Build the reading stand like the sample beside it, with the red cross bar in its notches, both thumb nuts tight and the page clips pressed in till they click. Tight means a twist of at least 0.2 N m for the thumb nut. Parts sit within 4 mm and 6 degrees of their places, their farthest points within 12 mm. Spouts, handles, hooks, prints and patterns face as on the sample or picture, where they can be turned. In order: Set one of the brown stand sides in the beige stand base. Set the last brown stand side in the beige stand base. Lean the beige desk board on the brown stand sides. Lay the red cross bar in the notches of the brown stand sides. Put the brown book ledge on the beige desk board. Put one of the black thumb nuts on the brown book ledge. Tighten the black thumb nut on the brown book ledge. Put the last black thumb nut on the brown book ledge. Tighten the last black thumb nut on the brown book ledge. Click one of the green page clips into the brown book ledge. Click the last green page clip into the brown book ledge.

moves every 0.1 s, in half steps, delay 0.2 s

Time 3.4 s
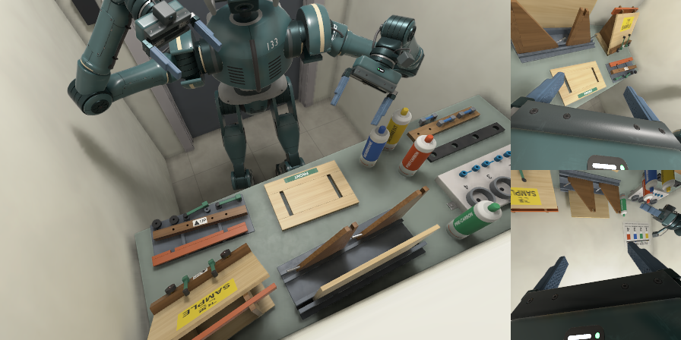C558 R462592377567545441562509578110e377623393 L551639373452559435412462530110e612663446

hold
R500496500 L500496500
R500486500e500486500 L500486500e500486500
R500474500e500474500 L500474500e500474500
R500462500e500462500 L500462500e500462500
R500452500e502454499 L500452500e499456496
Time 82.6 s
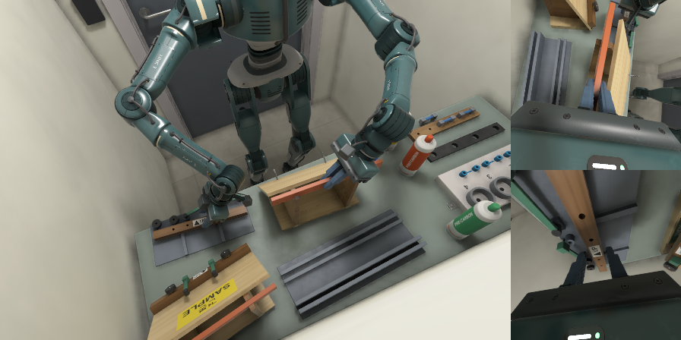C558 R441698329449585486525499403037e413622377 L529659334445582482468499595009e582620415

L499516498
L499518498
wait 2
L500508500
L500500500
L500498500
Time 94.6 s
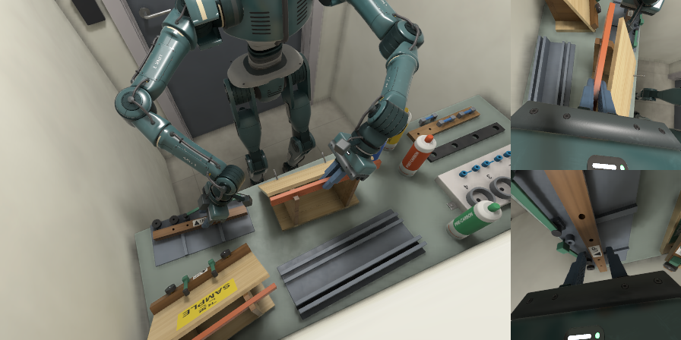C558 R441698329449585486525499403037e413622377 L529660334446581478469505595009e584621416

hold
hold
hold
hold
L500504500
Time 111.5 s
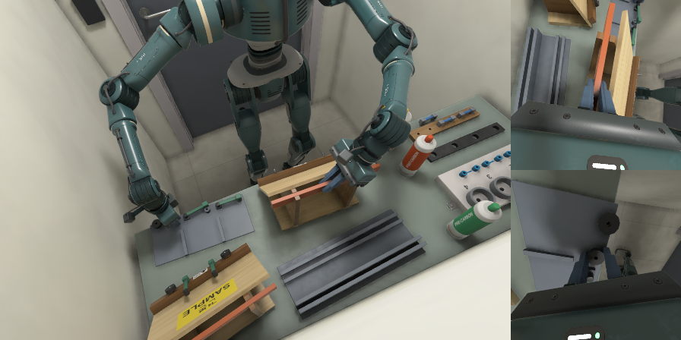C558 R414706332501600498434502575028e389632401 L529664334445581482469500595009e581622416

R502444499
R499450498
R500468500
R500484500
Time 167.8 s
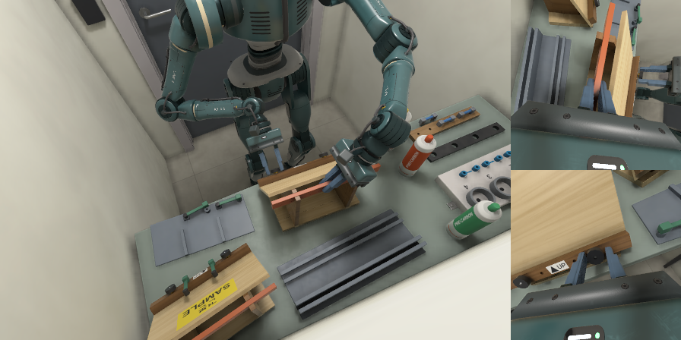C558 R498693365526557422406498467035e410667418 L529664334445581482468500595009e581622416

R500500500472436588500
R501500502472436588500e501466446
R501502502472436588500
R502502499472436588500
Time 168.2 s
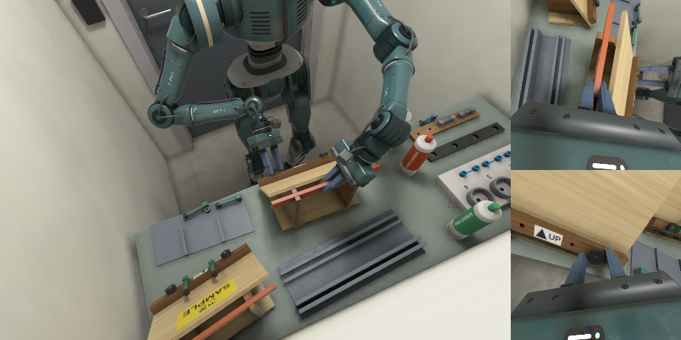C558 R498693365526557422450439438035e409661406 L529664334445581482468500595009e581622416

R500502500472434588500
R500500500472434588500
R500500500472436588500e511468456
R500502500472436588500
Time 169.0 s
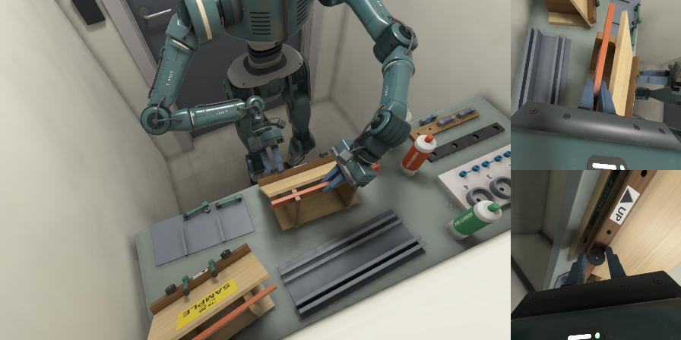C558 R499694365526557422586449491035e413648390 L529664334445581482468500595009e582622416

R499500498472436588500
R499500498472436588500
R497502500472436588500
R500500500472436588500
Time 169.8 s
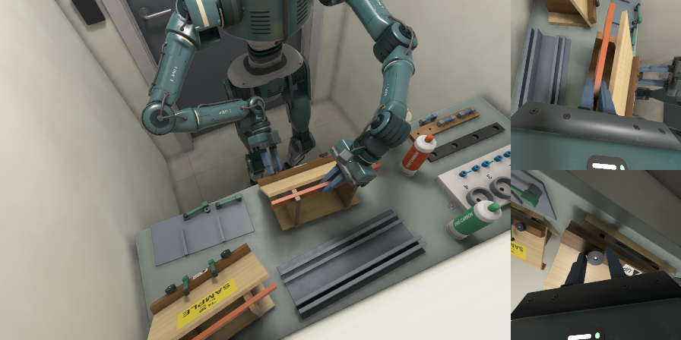C558 R499694365526557422542566563035e423633376 L529664334445581482468500595009e581622416

hold
R500500500500500500500
R500500500500500500465
hold
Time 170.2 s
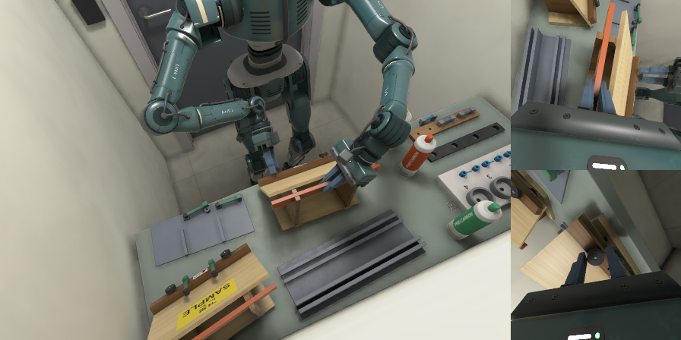C558 R499694366526558423523574563035e424631375 L529664334445581482468500595009e581622416

hold
hold
R501502502505510487500
R501502502511526463500
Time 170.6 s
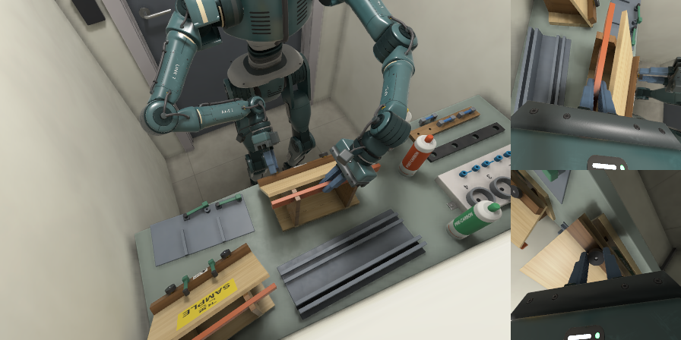C558 R499694365526557422522575563027e424631375 L529664334445581482469500595009e581622416

R501502502519542440500
R501502502525554424500
R501502502527560417500
R501502502528562414500
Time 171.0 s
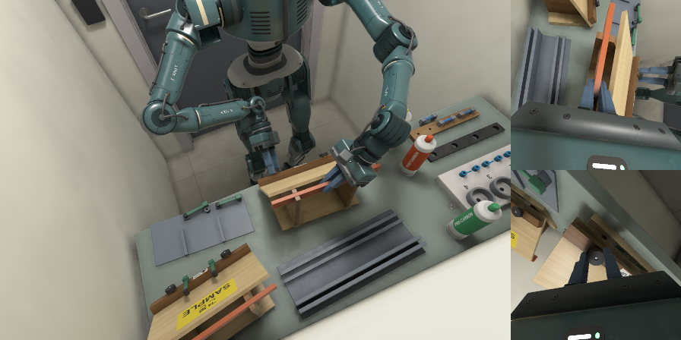C558 R499694365526557422556557561027e420637379 L529664334445581482469500595009e581622416

R500500500530562413500e477532530
R500500500530562413500
R500500500528562414500
R502500499528562414500
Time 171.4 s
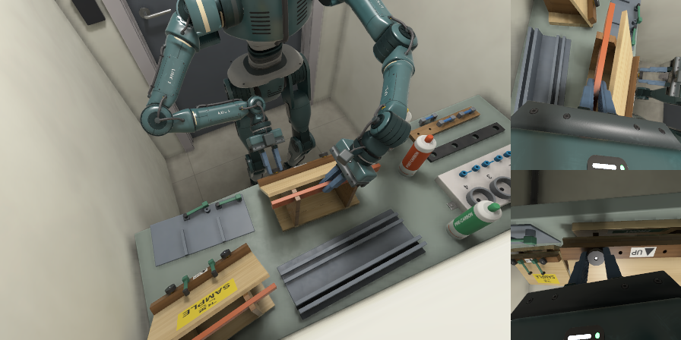C558 R499694365526558423595499531027e415644386 L529664334445581482469500595009e581622416

R500500500528562414500
R500500500528562414500e487526531
R500500500528562414500
R499500498526562416500
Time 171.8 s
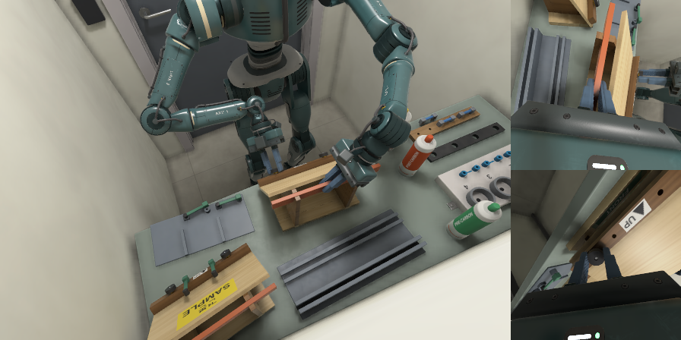C558 R499694365526558423579441483027e412650393 L529664334445581482469500595009e581622416

R499500498526562416500
R499500498528564414500
R499500498528564414500
R497500500526562416500e494526541
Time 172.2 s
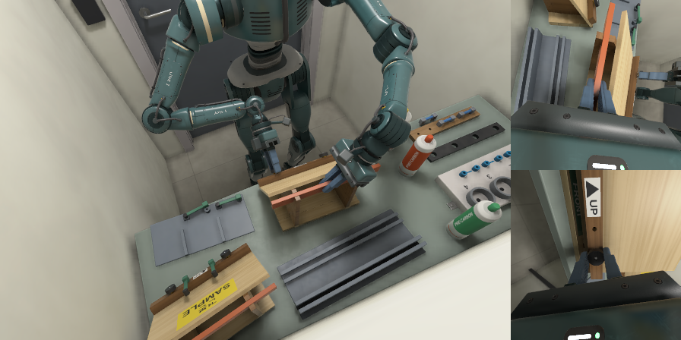C558 R499693365526558423517418445027e410657401 L529664334445581482469500595009e581622416

R497502500526562416500
R497502500526564416500
R497502500529564416500
R497502500529564416500
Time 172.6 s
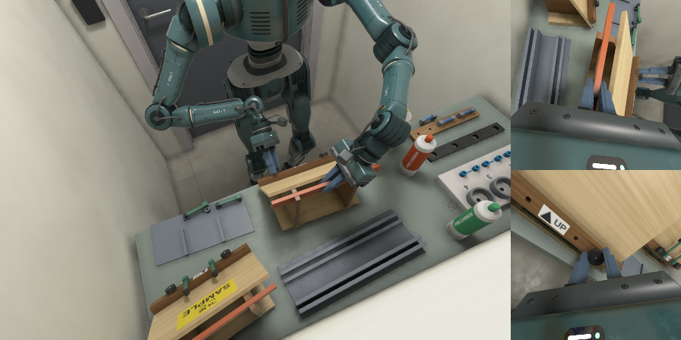C558 R499693365527558423445443439027e409663410 L529664334445581482469500595009e581622416

R498504501529564416500e507530556
R498504501529564416500
R498504501529562416500
R498504501529562416500
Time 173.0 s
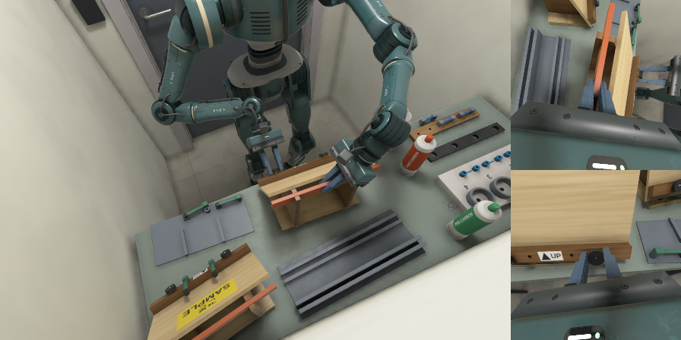C558 R498693364527557423407494463027e410668419 L529664334445581482469500595009e581622416

R498504501529562416500e528530575
R501504502529564416500
R501504502529564416500e543526579
R501504502531562415500
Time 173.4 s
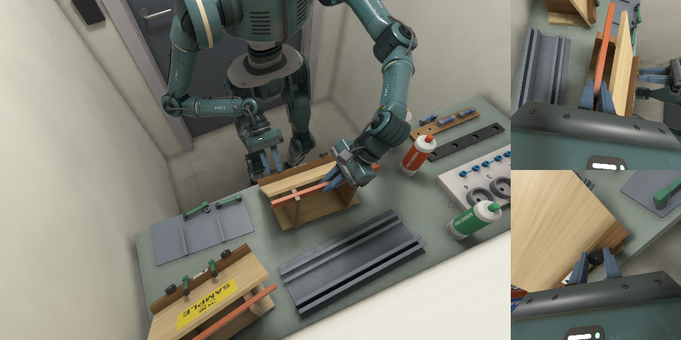C558 R497693364527557422421559516027e416675438 L529664334445581482469500595009e581622416

R501504502531562415500
R501504502531562415500
R501504502528558422500e570506575
R501504502525552431500e549502549
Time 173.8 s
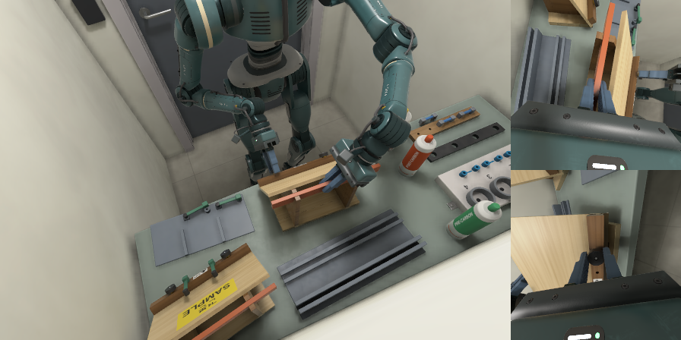C558 R497694364527557422483582554027e428679456 L529664334445581482469500595009e581622416

R501502502520536452500e523500518
R501502502511518478500
hold
R501502502503500500500
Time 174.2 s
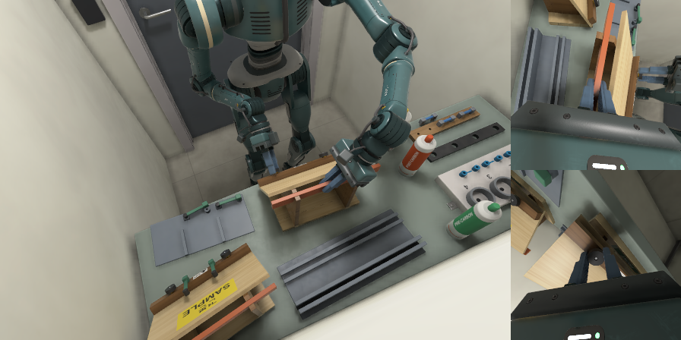C558 R497694365527557422536569562027e434679462 L529664334445581482469500595009e581622416

hold
hold
R500502500503500500510
R500502500503500500508
hold
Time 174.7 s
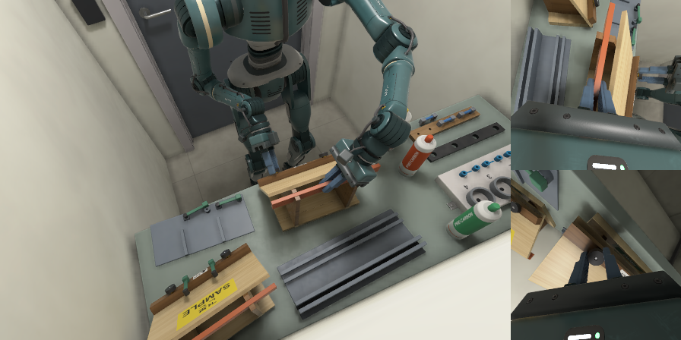C558 R497694365526557422537569562028e434679463 L529664334445581482469500595009e581622416

R502498499
R502498499495490513500
R502498499488472535500e464500462
R500500500481456557500
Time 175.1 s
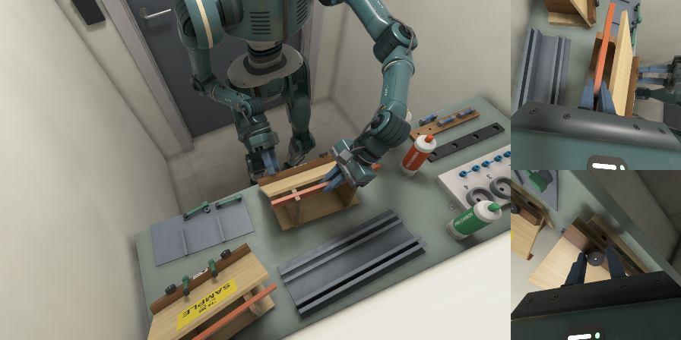C558 R497694365526557422536569563035e434679462 L529664334445581482469500595009e581622416

R500500500476446573500e436494423
R502500499473440583500
R500498497471438584500e442482411
R502500499473438583500
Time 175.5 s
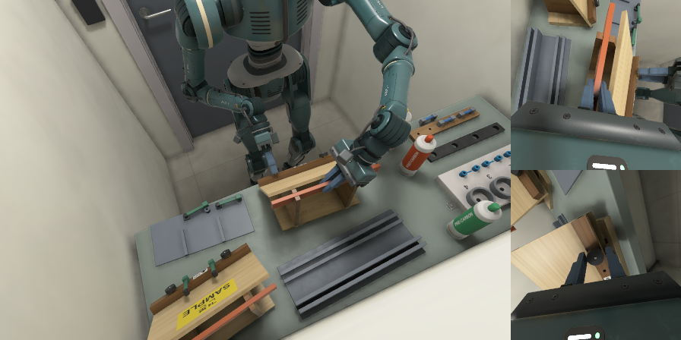C558 R497694365526557422482582555035e422678447 L529664334445581482469500595009e581622416

R500500500473438583500e458472415
R500500500474438584500
R500500500474438584500
R502500499473438583500e479468429
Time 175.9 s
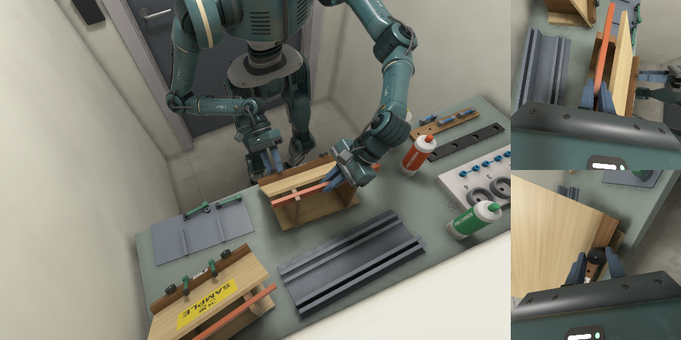C558 R498693364526557422421559516035e413673430 L529664334445581482469500595009e581622416

R502500499473436583500
R502500499474438584500
R503500500474438584500
R503500500472438586500e497468443
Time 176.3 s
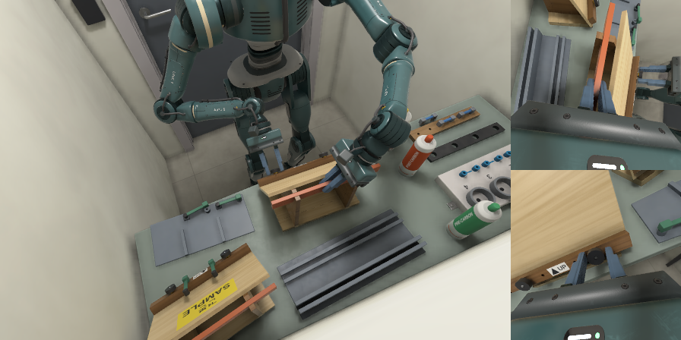C558 R498693364527557423405501468035e410666416 L529664334445581482469500595009e581622416

R500502500471438584500
R500502500473438583500
R500502500474438584500
R502500499474438584500e507468454
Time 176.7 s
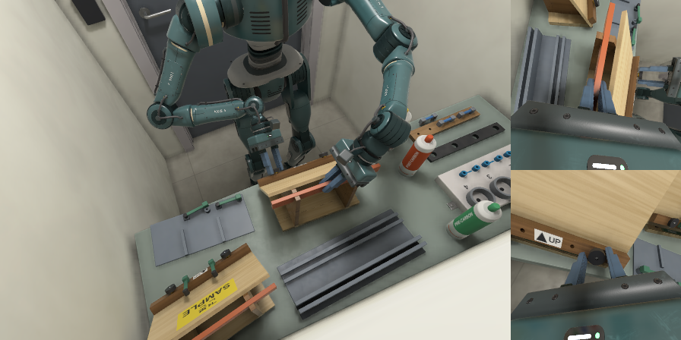C558 R499693365526557422444443439035e409660405 L529664334445581482469500595009e581622416

R500500500474438584500
R500500500472438586500
R501502502472438586500
R500502500474438584500e511470460
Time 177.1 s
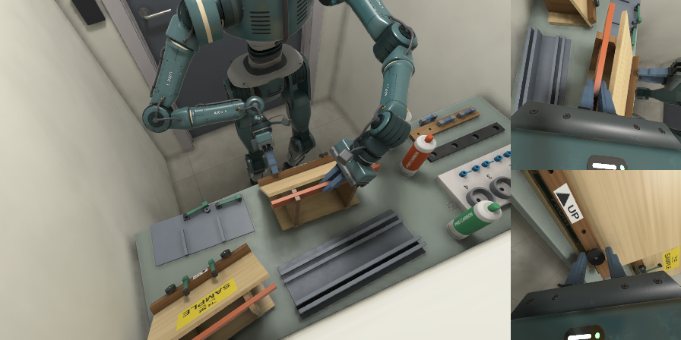C558 R499693365526558423516418445035e411653397 L529664334445581482469500595009e581622416

R500500500474438584500
R500500500471438584500
R500500500471438584500
R499502498474438584500e518464466
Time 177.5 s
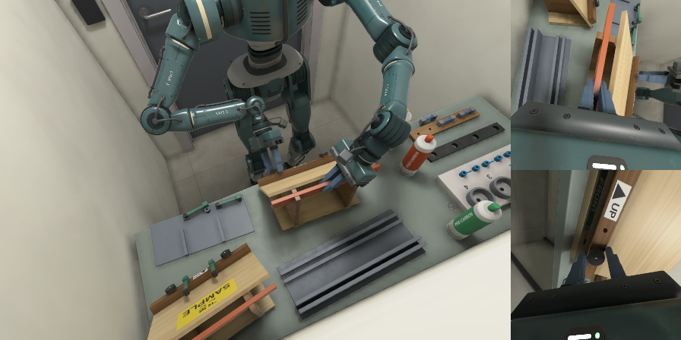C558 R499694365526557422579441483035e413648389 L529664334445581482469500595009e581622416

R499500498474438584500
R497500500472438586500
R498500501472438586500
R500500500474440584500
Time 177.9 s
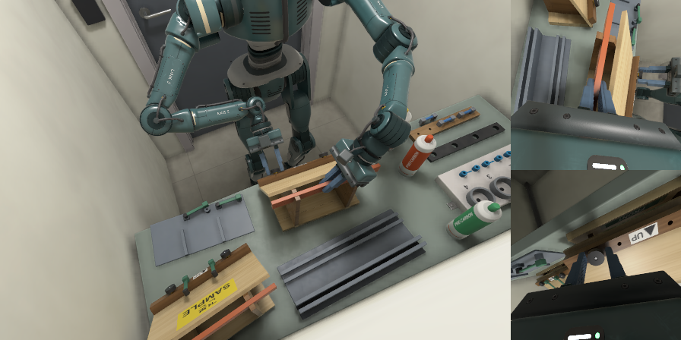C558 R499694365527557422595497531035e417640382 L529664334445581482469500595009e581622416

R502500499474440584500e535460466
R499500498472438586500
R499500498472438586500
R500500500475442579500
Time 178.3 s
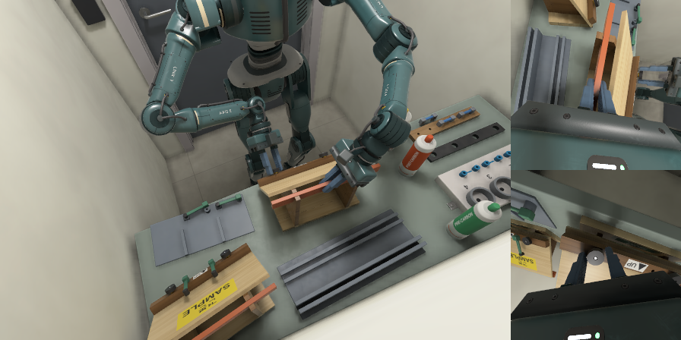C558 R499694365526557422564550558035e421635378 L529664334445581482469500595009e581622416

R502500499478450569500
R500500500484464550500
R499500498493484525500
hold
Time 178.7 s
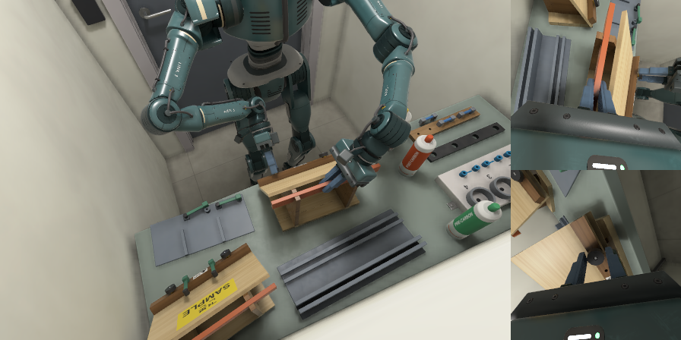C558 R499694365527557422494581558035e430625371 L529664334445581482469500595009e581622416

hold
R500500500500500500465
hold
hold
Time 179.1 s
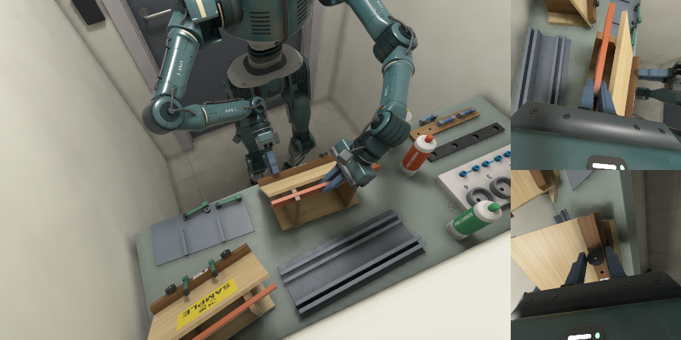C558 R499694365526557422487582556033e430625371 L529664334445581482469500595009e581622416

hold
R501502502505510487500
R501502502512526462500
R501502502519542440500
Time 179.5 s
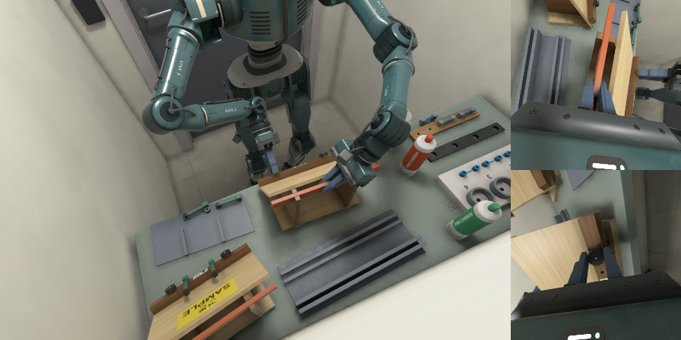C558 R499694365526557422487582556028e430625371 L529664334445581482469500595009e581622416

R501502502526554426500
R501502502527558417500
R501502502528560414500
R501500502528562414500e471536528
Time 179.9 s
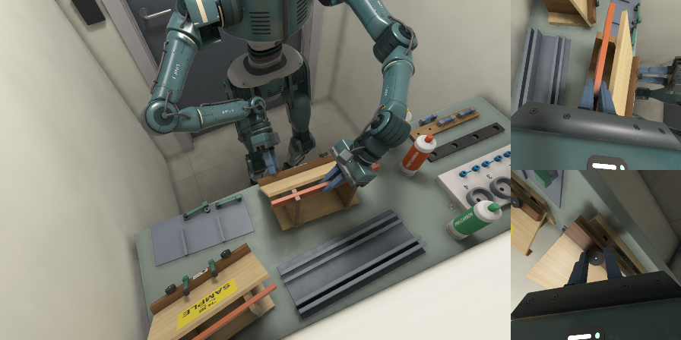C558 R499694365526557422549561562028e423633376 L529664334445581482469500595009e581622416

R503500500528562414500
R503500500527562413500
R503500500527562413500
R503500500528560414500
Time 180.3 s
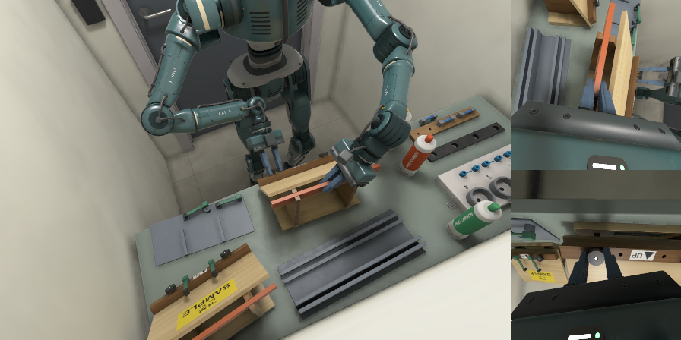C558 R499694365526558422591513540028e418639381 L529664334445581482469500595009e581622416

R502500499526560416500e482526530
R500500500525562414500
R500498500527562413500
R500498500527562413500
